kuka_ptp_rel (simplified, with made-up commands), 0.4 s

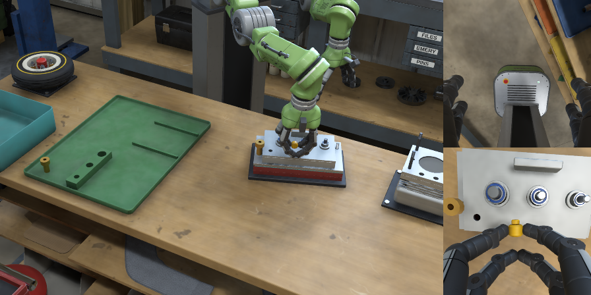R joints 12 46 15 41 127 142 58, 631 -302 107, -12 7 -99, 56 83 -1, 14, tips 18 -16 147, 18 14 147, -18 7 146, -18 -6 146. L joints -27 -32 68 74 125 141 -119, 386 45 53, 0 0 -100, 0 -100 0, 126, tips 18 74 147, 18 -74 147, -18 -74 147, -18 74 147. Torso joints 729. Base. Camera 1514 -1118 984, -67 45 -60, 54 84 2

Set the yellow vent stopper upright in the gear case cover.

R: PTP_REL {A1 -3.21, A2 -17.50, A3 10.72, A4 19.45, A5 -7.28, A6 -0.65, A7 2.79}
R: GRIP(0.1)
R: SET_thumb({thumb_x 0.0, thumb_y 3.8, thumb_z -1.7})
R: SET_index({index_x 0.0, index_y -4.3, index_z -2.5})
R: SET_middle({middle_x 0.0, middle_y -3.4, middle_z -2.3})
R: SET_ring({ring_x 0.0, ring_y 3.5, ring_z -2.3})
L: PTP_REL {A1 0.02, A2 0.22, A3 -0.08, A4 -0.21, A5 0.02, A6 -0.02, A7 -0.01}
